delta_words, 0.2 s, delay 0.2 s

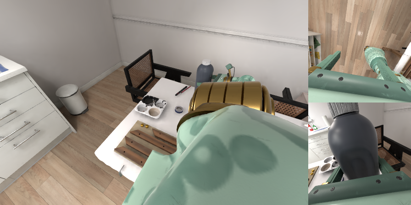R 291 442 625, -76 30 58, 60 0 80, 85. L -482 181 -313, 0 100 0, 47 0 88, 110. Base. Head -62 45. Camera 1363, 0 71 70, 100 0 0

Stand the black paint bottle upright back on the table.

R left 5 down 2 away 6 tipaway 2 tipleft 4 close 1 L right 0 B500500500 E500500
